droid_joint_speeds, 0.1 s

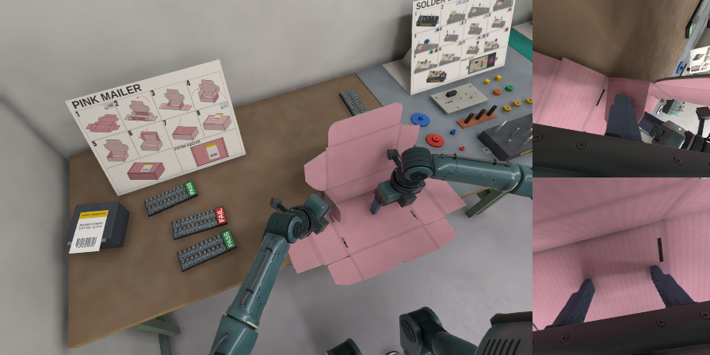R joints 61 25 -72 91 64 -95 61, 469 -87 815, 1 0 -100, 0 -100 0, 79. L joints 49 46 -63 98 88 -45 56, 508 91 852, 28 -72 -64, 22 -60 77, 0. Torso joints 360. Base. Camera 228 334 1572, 51 -15 -85, -35 -94 -5

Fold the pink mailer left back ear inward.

[0.00, 0.00, 0.00, 0.00, 0.00, 0.00, 0.00, 0.28, 0.08, -0.29, -0.08, -0.11, -0.26, 0.00, 0.26, 1.00, 0.000, 0.000, 0.000, 0.00]
